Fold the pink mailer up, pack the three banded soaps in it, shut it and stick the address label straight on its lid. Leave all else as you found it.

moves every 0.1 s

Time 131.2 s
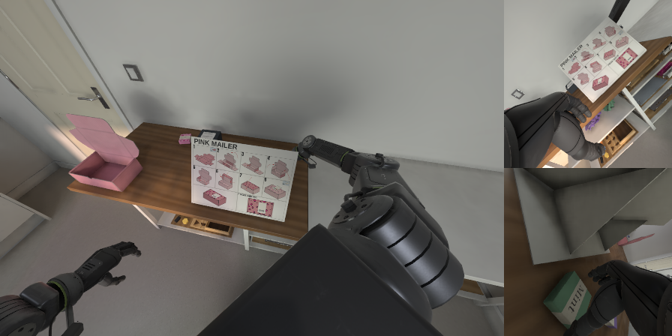C548 R538659391492594533403500477080t513489603i518589604m503590605r490590602l476588586e580585321 L419625276506598517471518406045t512489605i518432605m503432605r489431602l477430592e388578176 E462548

R500518498
hold
hold
hold
hold
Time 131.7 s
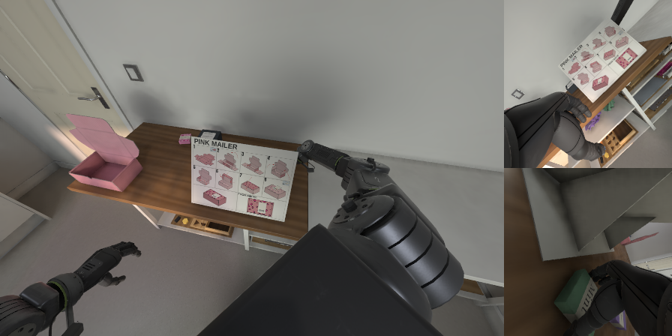C548 R538664391492594533403500477080t513489603i518589604m503590605r490590602l476588586e577588321 L419625276506598517471518406045t512489605i518432605m503432605r489431602l477430592e388578176 E462548

Rt500510501i500495501m500494500r500495500l501496502
Rt500516501i500489501m500488500r500489500l501492504
Rt500515501i500488501m500488500r500488500l501492504
Rt500505500i500488500m500488500r500489500l500493503
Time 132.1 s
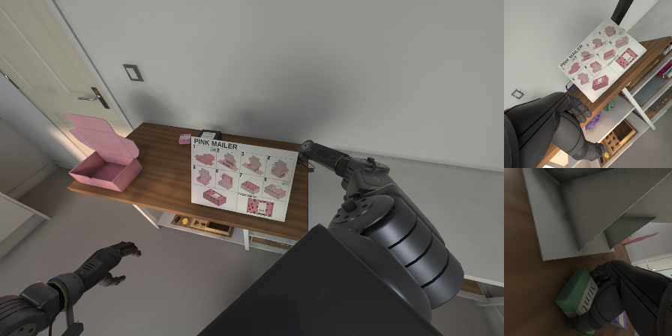C548 R538664391492594533403500477063t513503604i518579605m503579605r490580602l477581589e577588321 L419625276506598517471518406045t512489605i518432605m503432605r489431602l477430592e388578176 E462548

Rt500503500i500499500m501500500r500495500
Rt500513500i499498501m500501500r500499500
Rt501524499i499495501m501500500
Rt501525498i500490501m500495500r500498500
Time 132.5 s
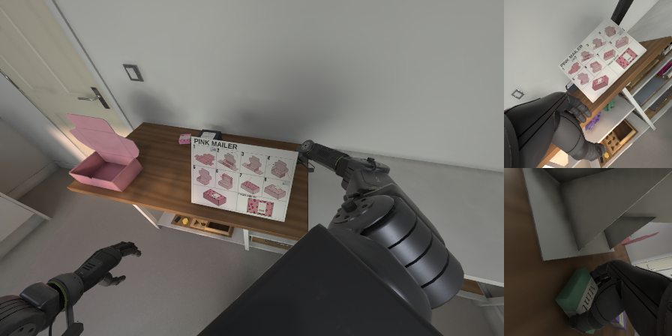C548 R538664391492594533403500477061t513505605i517579606m503579605r490578602l477577591e577588321 L419625276506598517471518406045t512489605i518432605m503432605r489431602l477430592e388578176 E462548

Ri500486500m500492499l500499500
hold
Rm500493500
Rt500523497i500488500
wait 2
R500484499
R500467499
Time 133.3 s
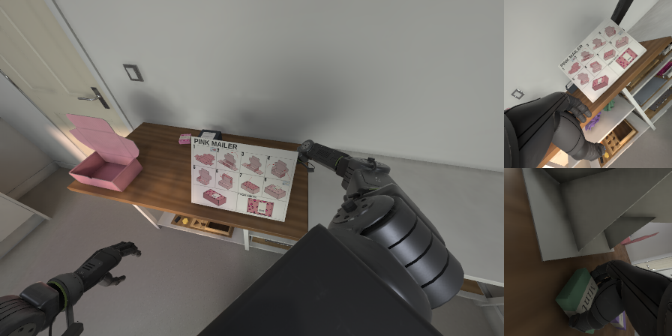C548 R538663391492594533403500477060t513506605i518578605m503578605r489578602l477576591e578588321 L419625276506598517471518406045t512489605i518432605m503432605r489431602l477430592e388578176 E462548

R500451499
R500442498e525462500
R500438496e524458499
R500437494500500501500
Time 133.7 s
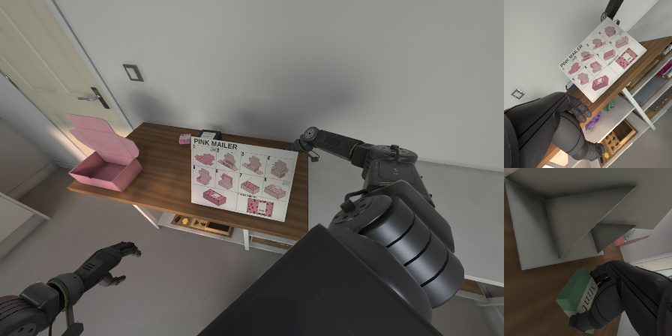C548 R538644391493594534403501477060t513506605i518578605m503578605r489578602l477576591e587575320 L419625276506598517471518406045t512489605i518432605m503432605r489431602l477430592e388578176 E462548

R500438492
R500438490
R500438488
R500438487
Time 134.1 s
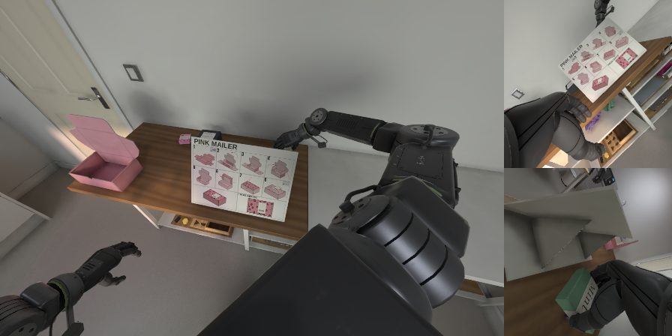C548 R538623388493594534403501477060t513506605i518578605m503578605r489578602l477576591e594559318 L419625276506598517471518406045t512489605i518432605m503432605r489431602l477430592e388578176 E462548

R500437488
R500437488
R500438488
R500438487t499522497
